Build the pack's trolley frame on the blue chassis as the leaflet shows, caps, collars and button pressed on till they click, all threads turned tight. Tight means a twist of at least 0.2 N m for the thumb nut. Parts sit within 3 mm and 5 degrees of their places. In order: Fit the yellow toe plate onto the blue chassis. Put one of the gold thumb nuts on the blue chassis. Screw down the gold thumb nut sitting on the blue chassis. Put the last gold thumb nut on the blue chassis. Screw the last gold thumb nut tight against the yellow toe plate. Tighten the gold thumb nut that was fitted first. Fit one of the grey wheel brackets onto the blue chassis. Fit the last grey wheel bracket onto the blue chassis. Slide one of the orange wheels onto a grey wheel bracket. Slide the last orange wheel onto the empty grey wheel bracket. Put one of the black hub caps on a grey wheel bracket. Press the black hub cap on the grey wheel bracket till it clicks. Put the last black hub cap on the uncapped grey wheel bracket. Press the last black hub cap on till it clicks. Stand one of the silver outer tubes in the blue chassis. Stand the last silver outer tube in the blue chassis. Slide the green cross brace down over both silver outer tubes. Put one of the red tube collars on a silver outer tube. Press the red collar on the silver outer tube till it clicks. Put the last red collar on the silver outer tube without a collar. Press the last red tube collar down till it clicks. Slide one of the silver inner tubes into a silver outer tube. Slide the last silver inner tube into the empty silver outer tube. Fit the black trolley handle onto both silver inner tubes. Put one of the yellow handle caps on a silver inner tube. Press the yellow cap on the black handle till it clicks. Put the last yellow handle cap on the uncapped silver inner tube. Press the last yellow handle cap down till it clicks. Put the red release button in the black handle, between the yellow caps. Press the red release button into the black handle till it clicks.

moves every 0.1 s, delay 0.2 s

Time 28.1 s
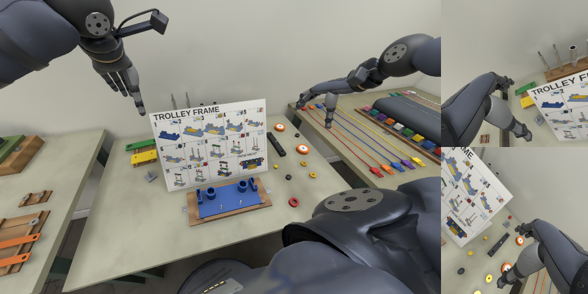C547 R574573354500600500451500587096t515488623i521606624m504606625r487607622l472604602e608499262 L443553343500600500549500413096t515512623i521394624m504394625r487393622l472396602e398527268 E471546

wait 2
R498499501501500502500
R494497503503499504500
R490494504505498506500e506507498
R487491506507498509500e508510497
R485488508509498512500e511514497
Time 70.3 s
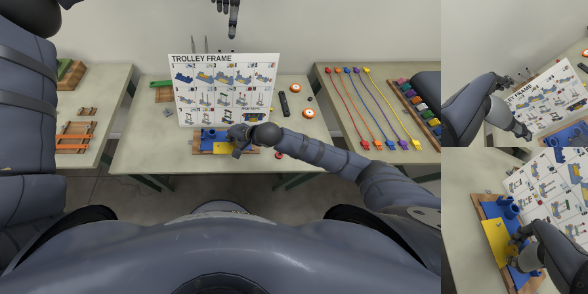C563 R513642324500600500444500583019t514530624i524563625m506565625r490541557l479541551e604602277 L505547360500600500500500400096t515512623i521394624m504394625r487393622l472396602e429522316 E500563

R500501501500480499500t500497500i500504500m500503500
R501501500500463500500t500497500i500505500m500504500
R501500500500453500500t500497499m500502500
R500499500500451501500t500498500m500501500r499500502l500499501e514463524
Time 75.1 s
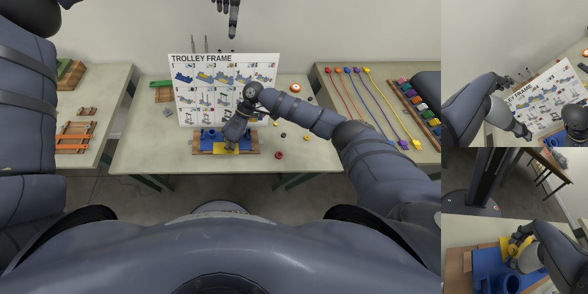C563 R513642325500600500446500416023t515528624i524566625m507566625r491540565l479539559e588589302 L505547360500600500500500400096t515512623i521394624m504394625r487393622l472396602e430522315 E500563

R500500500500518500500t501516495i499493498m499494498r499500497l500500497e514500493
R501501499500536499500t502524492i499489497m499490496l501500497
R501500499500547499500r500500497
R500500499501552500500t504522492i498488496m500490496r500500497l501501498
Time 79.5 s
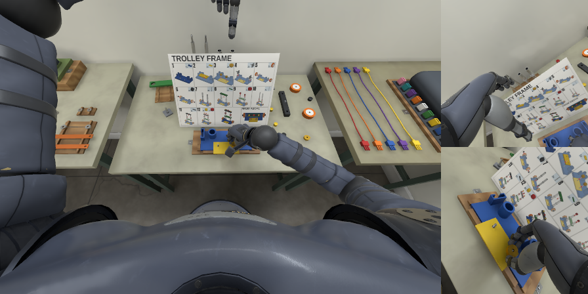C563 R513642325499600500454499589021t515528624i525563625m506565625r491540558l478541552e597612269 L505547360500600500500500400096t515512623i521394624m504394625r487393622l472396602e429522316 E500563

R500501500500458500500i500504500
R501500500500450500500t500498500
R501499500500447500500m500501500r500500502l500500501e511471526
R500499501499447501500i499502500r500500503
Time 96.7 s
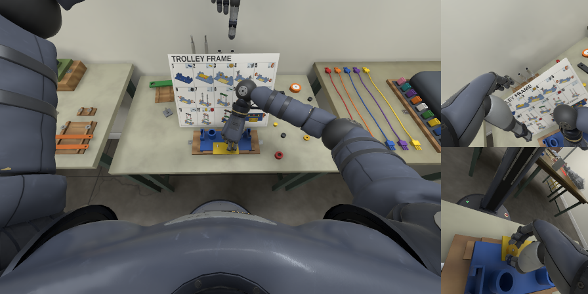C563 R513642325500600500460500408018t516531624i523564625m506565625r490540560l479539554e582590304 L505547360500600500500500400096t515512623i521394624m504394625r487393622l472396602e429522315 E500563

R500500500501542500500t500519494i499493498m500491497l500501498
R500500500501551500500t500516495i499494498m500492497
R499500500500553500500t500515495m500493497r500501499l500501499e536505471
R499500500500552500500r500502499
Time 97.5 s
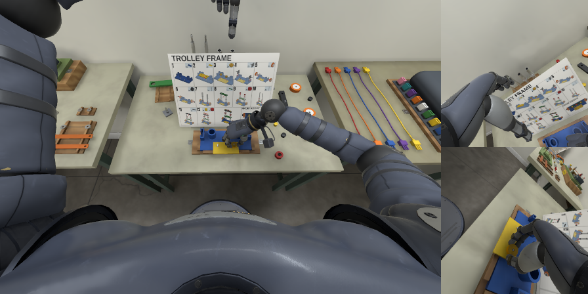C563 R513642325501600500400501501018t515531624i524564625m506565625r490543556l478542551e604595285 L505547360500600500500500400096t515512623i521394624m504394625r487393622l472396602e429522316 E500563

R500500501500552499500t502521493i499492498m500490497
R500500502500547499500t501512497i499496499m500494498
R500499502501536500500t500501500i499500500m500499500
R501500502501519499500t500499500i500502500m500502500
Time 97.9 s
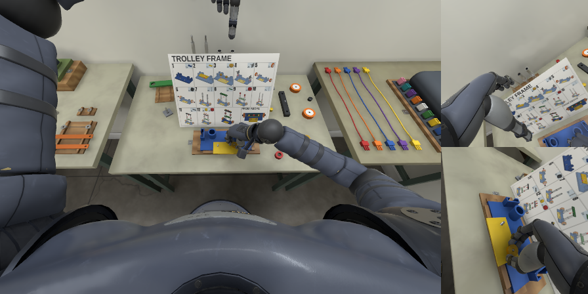C563 R513642324500600499434500575018t515531624i524563625m506565625r490543556l478542551e602606273 L505547360500600500500500400096t515512623i521394624m504394625r487393622l472396602e429522316 E500563

R501500501500497499500t500498500i500503500m500503500
R500501500500476499500t500498500i500504500m500504500
R500501500500460499500t500499499m500502500
R501500501499451500500t500499499i500501500
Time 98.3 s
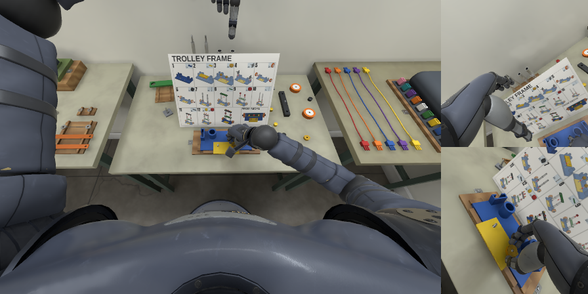C563 R513642325500600500446500584024t515528624i524566625m506567625r490543556l478542551e597612270 L505547360500600500500500400096t515512623i521394624m504394625r487393622l472396602e429522316 E500563

R501500501499447501500e513471526
R500500501500447501500t500498500i500501500r500499502l500499503
R500499500500447501500t500498500m500501500r500498506
R500499500499447500500t500498501r500499504l501498506
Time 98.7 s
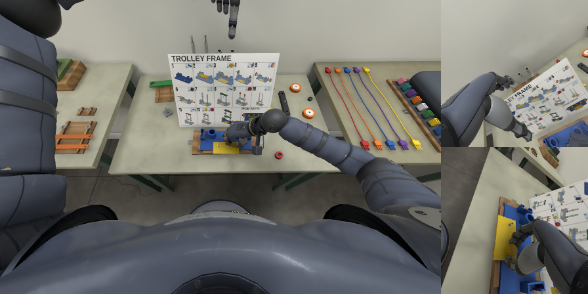C563 R513642325501600500404501528027t515527624i524568625m506569625r490543556l478542551e605600279 L505547360500600500500500400096t515512623i521394624m504394625r487393622l472396602e429522316 E500563

R499499500499447500500t500498501i500501501r500499503
R499499500499447501500t500503501i500497501m500496501r500499506l501499505
R499500499499447501500t500505500
R499500499499453500500t500506500i500494500m500496500
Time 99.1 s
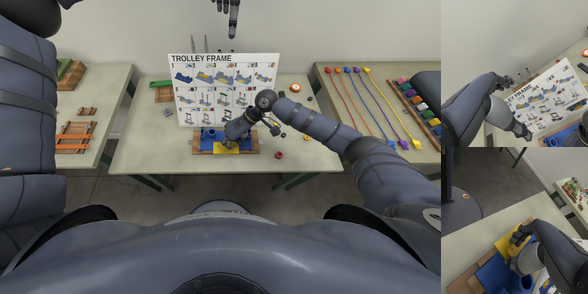C563 R513642325501600501413501451030t515524624i524569625m506569625r490541561l479539557e598594292 L505547360500600500500500400096t515512623i521394624m504394625r487393622l472396602e429522316 E500563

R500499500500465500500t500503499i500498499
R500499500500482500500t500510497i500495498m500496498r500500498l500500499
R500500500500503499500t501519494i499491497m500492497r500500497l500500497
R500500500500523499500t502525491i498488496m500489495l501500497
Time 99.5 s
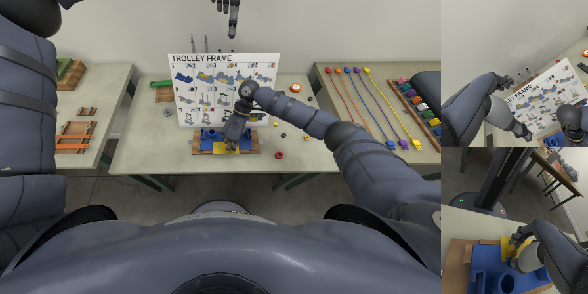C563 R513642325499600500456500410022t516528624i524565625m506565625r490540566l479539560e585591302 L505547360500600500500500400096t515512623i521394624m504394625r487393622l472396602e430522315 E500563

R500499499500540500500t502523492r500500497
R500499499500549500500t502516495i498491498m500492497r500500497l501501497
R500499500500552500500t502515495i499492498
R500499500500553500500t503518494i498491497m500491497r500500497
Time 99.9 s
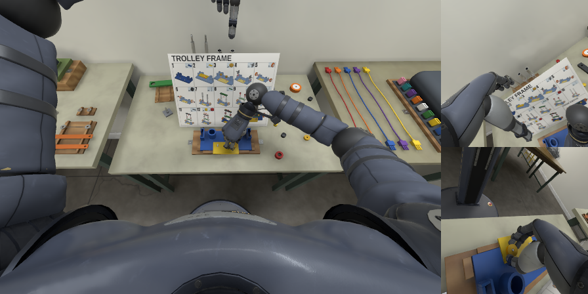C563 R513642325500600500424500435018t515531624i524564625m506564624r490540562l479539557e590593298 L505547360500600500500500400096t515512623i521394624m504394625r487393622l472396602e429522315 E500563

R500500500500553500500t503516495i498491497m500492497r500500497l500500498
R500500500500552500500t503515495l500500498
R500499500501551500500t502517495r499501498l500500498
R500500500501550500500t503521493i498489497m500490496l500501498
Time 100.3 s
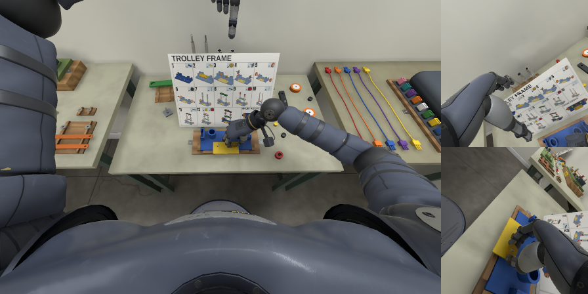C563 R513642325501600500400501508018t515531624i524564625m506564625r491540559l479540553e603596285 L505547360500600500500500400096t515512623i521394624m504394625r487393622l472396602e429522316 E500563

R500500500500551500500r500501499
R500499500500548500500t502513496i499494498m500494498
R500499500500538500500t500502500i500499500m500499500l500499501
R500500501500521500500t500499500i500501500m500501500r500499501
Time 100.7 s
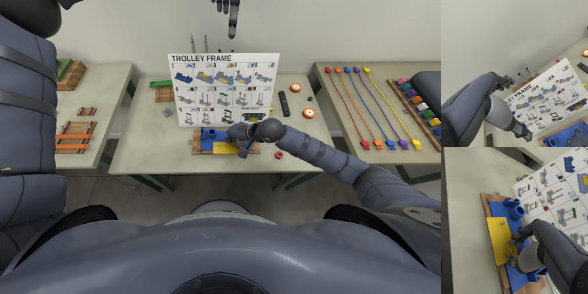C563 R513642325500600500433500574018t515531624i524564625m506564625r490541557l479541551e603604275 L505547360500600500500500400096t515512623i521394624m504394625r487393622l472396602e429522316 E500563

R500500501500499499500t500497500i500503500m500502500
R500500500500479499500t501497500i500504500m500504500
R500501500500461499500
R500501500500452500500t500498500
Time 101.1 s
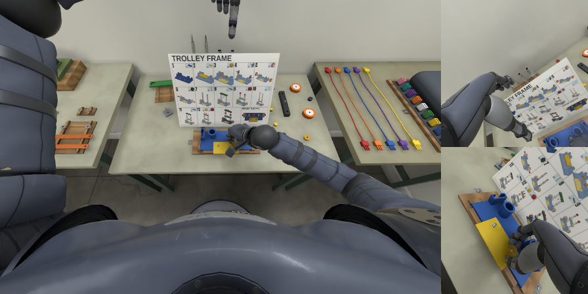C563 R513642325500600500447500585023t515528624i524566625m506566625r490540558l478540552e598610271 L505547360500600500500500400096t515512623i521394624m504394625r487393622l472396602e429522316 E500563

R500500500500449501500t500498500m500501500r500500503l501499502
R501499500499449501500i499501500m500501500r500500504l501499505
R501499501499450500500t500498500r500499503e492484526
R499499501500450500500r499501504l500500503
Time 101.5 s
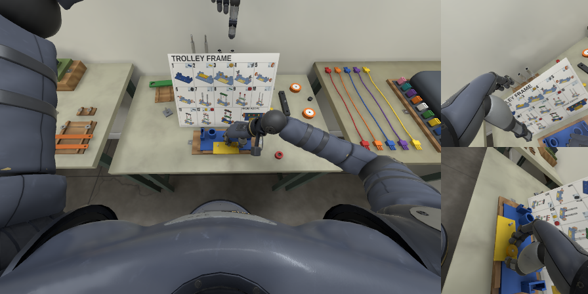C563 R513642325501600501405500531028t515525624i524568625m506569625r491540560l479539554e606598279 L505547360500600500500500400096t515512623i521394624m504394625r487393622l472396602e429522316 E500563

R499500500499448501500r499501504l500500503
R500500500499448501500t500505500i500495500m500495500r500501504
R499499500500447500500
R499499500500450500500i500495500m500495500
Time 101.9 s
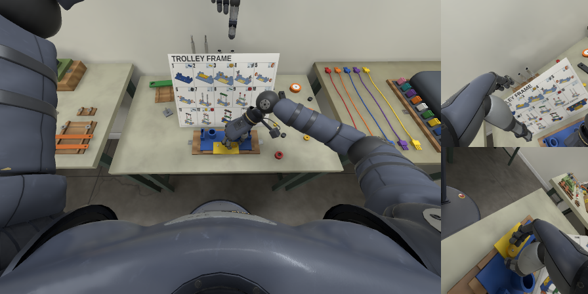C563 R513642325500600500410500456030t515524624i523569625m506569625r490540565l479539559e599593291 L505547360500600500500500400096t515512623i521394624m504394625r487393622l472396602e429522316 E500563

R500499500500461500500t500501500i500499500m500499500
R500500500500476500500t500508498i500497499m500497499r500500499l500500499
R500500500500497499500t501518494i499492497m499493496r500500497l500500498
R501500499500517499500t501521493i499490497m499491496l501500497
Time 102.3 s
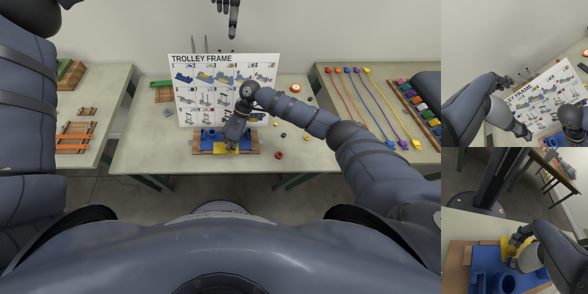C563 R513642325499600500455500411022t516527625i523565626m506565625r490540566l479539559e585590302 L505547360500600500500500400096t515512623i521394624m504394625r487393622l472396602e430522315 E500563

R501500499500536500500i499490497r500500497
R500500500500548500500t503520494i498488497m500491497r500500497l501501497e536506475
R500500500500552500500t504522492i498487496m500490496
R501500500500552500500t504523492r500500497l500500498
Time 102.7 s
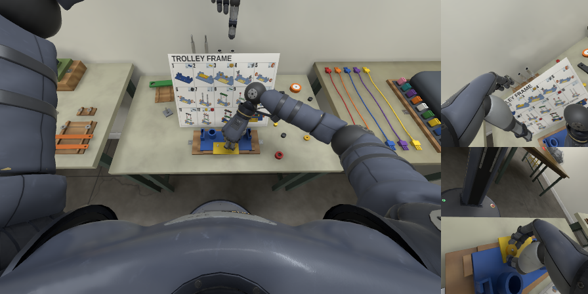C563 R513642325500600500428500431018t514531624i524564625m506563624r490540563l479539557e589592299 L505547360500600500500500400096t515512623i521394624m504394625r487393622l472396602e429522315 E500563

R501500500500552500500t504522493i498488496r500500497l500500498
R500500500501551500500t504519494i498489496m500492497l500500498
R500500500501550500500t504518494r500501497l500501498e509521467
R500500500500550500500t504516495i499491497m500493498
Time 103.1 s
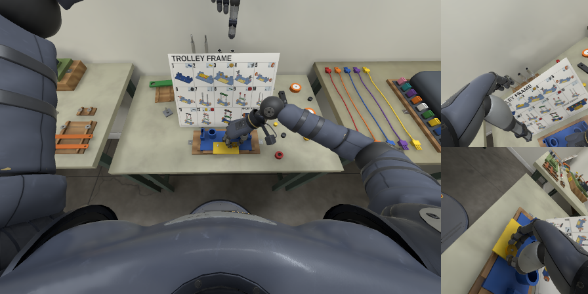C563 R513642325501600499400501501018t514531624i524564625m506563624r491540559l479539554e603594287 L505547360500600500500500400096t515512623i521394624m504394625r487393622l472396602e429522316 E500563

R499500499500551500500t504515495m500494498r499501498l500501499
R499500500501551500500t503512496i499493498m500495498e479533476
R499500500501542500500t501505499i499497499m500498499r500500501
R500500500500530500500t500499500i499501500m500501500l500499501
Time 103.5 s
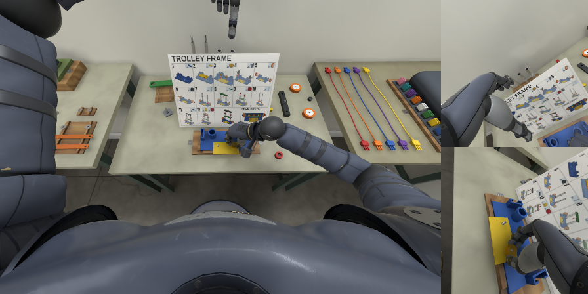C563 R513642325500600500428500569018t514530624i524563625m506563625r490541557l479540552e604603275 L505547360500600500500500400096t515512623i521394624m504394625r487393622l472396602e429522316 E500563

R500500501500516499500t501499500i499502500m500502500
Rt501498500i500504500m500503500
Rt502497500i500504500m500504500
R500500499500500500500
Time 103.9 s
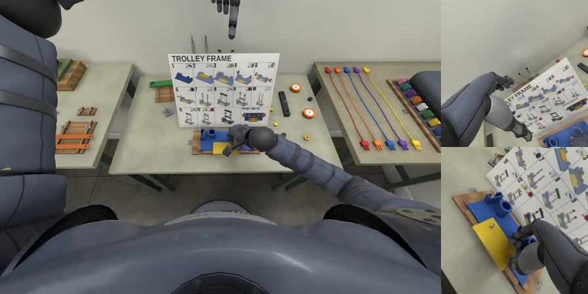C563 R513642325500600500458500591023t513527624i523565625m506564625r490541558l478540553e596613269 L505547360500600500500500400096t515512623i521394624m504394625r487393622l472396602e429522316 E500563

hold
R500500500500499500500t500499500m500501500r500500502l501500502
R500500500500493500500t500499500i500501500m500501500r500498503l501500503
R500500500500485500500m500501500r500499506l501499503
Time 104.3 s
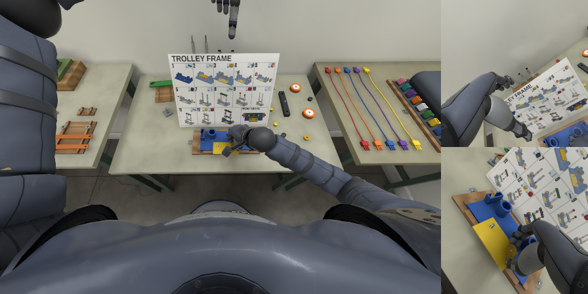C563 R513642325500600500458500591029t515525624i524569625m506568625r490541558l478540553e595613269 L505547360500600500500500400096t515512623i521394624m504394625r487393622l472396602e429522316 E500563

R500500500500473500500l500499503
R500500500500464500500
R500500500499460500500m500501500r500500502l500500502
R500500500499459500500t500502500i500498500m500498500r499500502l500500503
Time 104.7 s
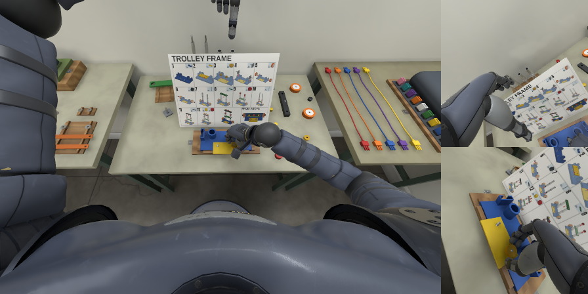C563 R513642325500600500438500579030t515524624i524569625m506569625r491540563l479539556e600609272 L505547360500600500500500400096t515512623i521394624m504394625r487393622l472396602e429522316 E500563

R500499501500467501500t501507499i500497500r499500501l500501502
R500499501500477501500t500502500i500499500m500499500r500500501
R500499500500487501500t501508498i499496499m500497499r500500499
Rt502517495i499492498m499492497r500500497l501500497
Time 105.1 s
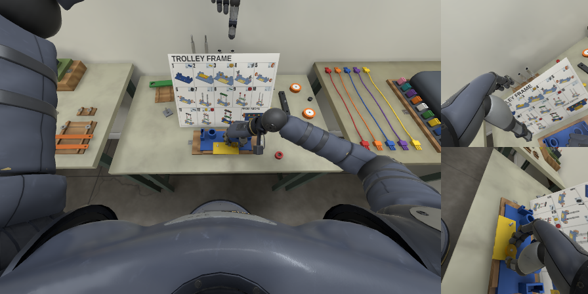C563 R513642325501600500406500534027t515526624i524568625m506568625r490540566l479539559e606599279 L505547360500600500500500400096t515512623i521394624m504394625r487393622l472396602e429522315 E500563

Rt502521493i499490497m499490496
Rt502521493i499490497m500492497r500500497l501500497
Rt504528489i498486496m500489496r500500497l501500498
R499500500500501500500l500500498
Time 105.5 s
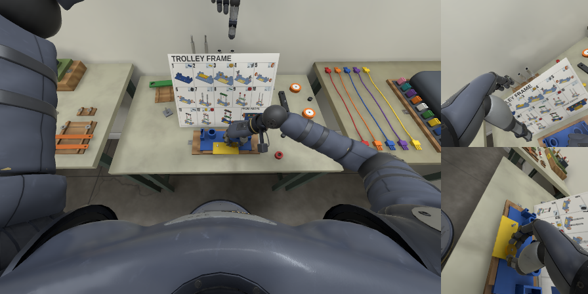C563 R513642325500600500403500523019t514531623i524565624m506564623r490540563l479539557e605597281 L505547360500600500500500400096t515512623i521394624m504394625r487393622l472396602e429522316 E500563

R499500500500507500500t505529488i498485495m499488495r500500497l500500498
R499500499500513500500t505530488i498485495l500500498
R500500499500516500500r500501497l500501498
R500500500500517500500m500488495l500501498
R499500500500518499500
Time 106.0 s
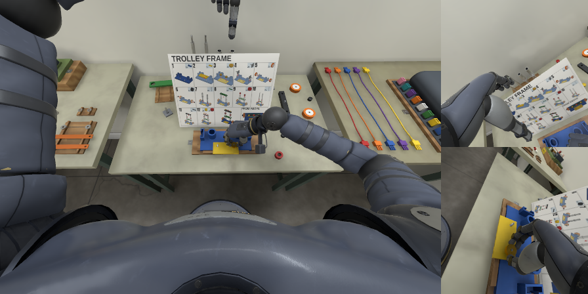C563 R513642325500600500405499532017t513531623i524564625m506563623r490539560l479540554e606598280 L505547360500600500500500400096t515512623i521394624m504394625r487393622l472396602e429522316 E500563

R499500500500518499500
R500500500500517500500t509530487m499487495r500501499l500501499
R500500500500517500500
R500500501500518500500
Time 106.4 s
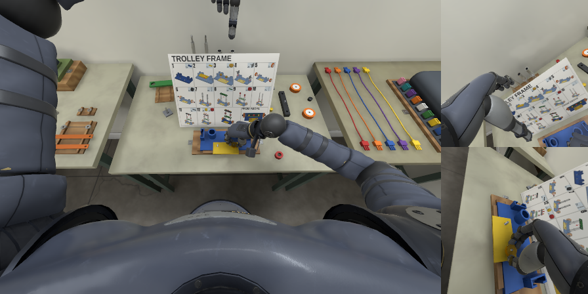C563 R513642325500600500417500555017t511531623i524563624m506563624r490540558l478541552e605602276 L505547360500600500500500400096t515512623i521394624m504394625r487393622l472396602e429522316 E500563

R499500500500517500500t511530487i497485495r499501499
R499500500500517500500
R500500500500517499500
R500500501500511499500t512531487r500502499
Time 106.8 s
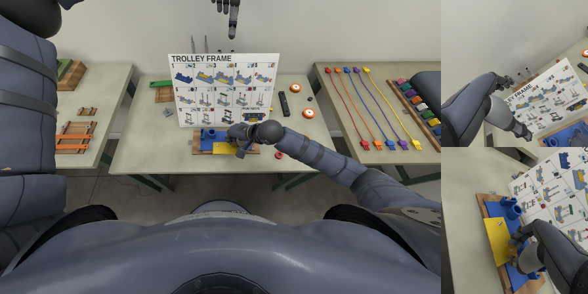C563 R513642325500600500433500574017t511531623i524563625m505563624r490541557l478541551e602607273 L505547360500600500500500400096t515512623i521394624m504394625r487393622l472396602e429522316 E500563

hold
R501501501500501500500
hold
R500500500500500500500
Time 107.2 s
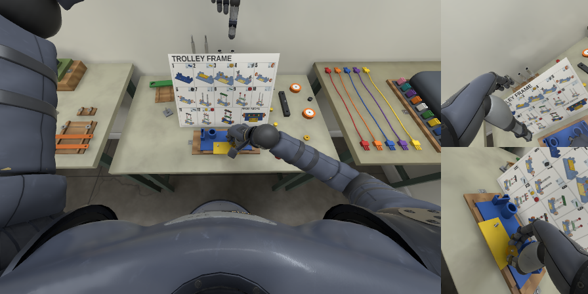C563 R513642325500600500445500584017t514531623i524562624m505563624r490543556l478542551e599610271 L505547360500600500500500400096t515512623i521394624m504394625r487393622l472396602e429522316 E500563

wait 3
Rt508528488i497488495m500487494
Rt504513496i499494498m500494498
Rt500499500i500501500m500501500
Rt500498500i500502500m500502500
Rt500497500i500503500m500503500
Rt501497500i500504500m500504500
